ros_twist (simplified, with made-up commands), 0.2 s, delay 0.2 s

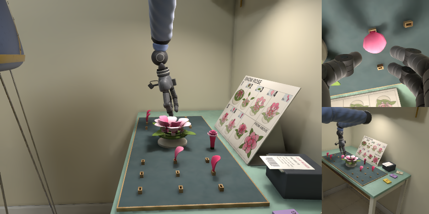R 791 57 905, 21 -3 -98, 49 87 8, 44, tips 0 -34 176, 15 33 179, -15 32 178. Base. Camera 435 -926 1174, 28 93 -23, 96 -29 -2

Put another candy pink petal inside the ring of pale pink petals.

twist: {linear: {x: 0.001, y: 0.002, z: -0.031}, angular: {x: 0.00, y: 0.00, z: 0.00}}
gripper: {position: 0.047}
thumb: {thumb_x: 0.000, thumb_y: -0.010, thumb_z: 0.000}
index: {index_x: 0.000, index_y: 0.011, index_z: -0.005}
middle: {middle_x: 0.000, middle_y: 0.014, middle_z: 0.000}
cmd_vel: {linear: {x: 0.000, y: 0.000}, angular: {z: 0.00}}
